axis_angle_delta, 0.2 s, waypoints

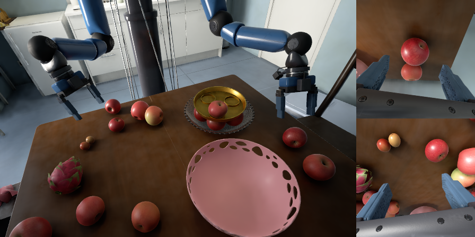R 413 -296 153, 30 30 -90, -71 71 0, 94. L 655 382 112, 49 -11 -87, 22 98 -1, 94. Base. Camera 1023 -126 544, -74 18 -65, 29 95 -6

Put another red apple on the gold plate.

right position: 0.0 0.0 0.0; rotation: -0.40 0.45 0.80 0.5
left position: 0.5 -0.3 -0.9; rotation: 0.25 0.14 0.96 0.4
base: 0.0 0.0 0.0
